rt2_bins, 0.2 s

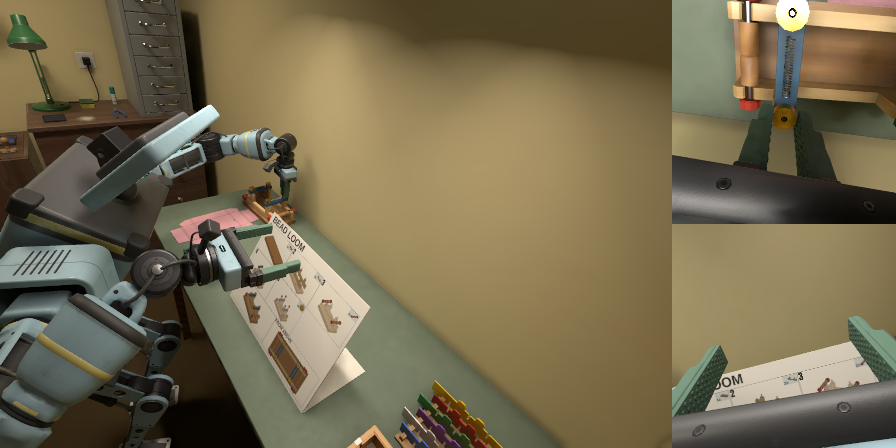R 506 -313 383, 94 35 -7, 35 -94 -3, 110. L 591 379 120, 1 0 -100, -33 94 0, 21. Base. Camera 459 -808 770, 25 80 -55, 97 -23 11

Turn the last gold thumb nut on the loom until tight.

0 128 128 128 128 128 128 0 128 128 128 127 128 47 184 128 128 128
